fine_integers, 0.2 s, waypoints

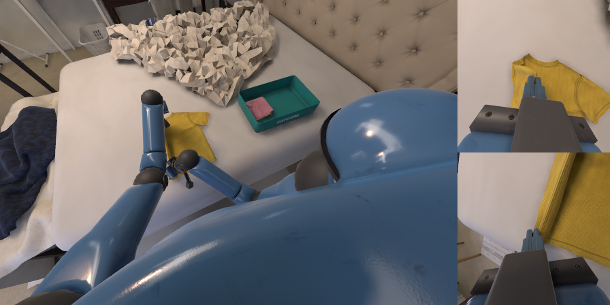R 443 99 58, 34 48 -80, 41 -85 -34, 2. L 753 45 123, 53 8 -84, -1 -99 -11, 3. Base. Camera 88 -29 735, 42 -22 -88, -45 -89 0
44296,9927,5787,-25881,-4575,-6147,175,75284,4465,12293,-29213,605,-8455,286,0,0,0

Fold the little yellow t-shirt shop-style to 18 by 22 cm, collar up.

44290,9032,4987,-25366,-3966,-5978,0,75271,2229,9293,-29103,478,-8591,527,-71,-86,-1
